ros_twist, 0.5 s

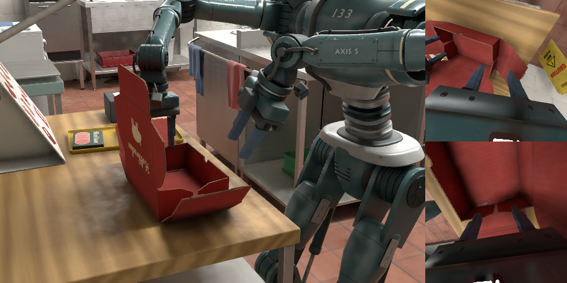R 501 -132 83, 0 0 -100, 100 -7 0, 66. L 437 159 167, 31 -34 -89, 13 94 -32, 50. Base. Camera 930 996 523, -43 -84 -34, -89 46 0

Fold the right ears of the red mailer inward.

right_twist: {linear: {x: 0.000, y: 0.000, z: 0.000}, angular: {x: 0.00, y: 0.00, z: 0.00}}
right_gripper: {position: 0.066}
left_twist: {linear: {x: 0.132, y: 0.192, z: -0.096}, angular: {x: -0.17, y: 0.29, z: -0.10}}
left_gripper: {position: 0.050}
cmd_vel: {linear: {x: 0.000, y: 0.000}, angular: {z: 0.000}}
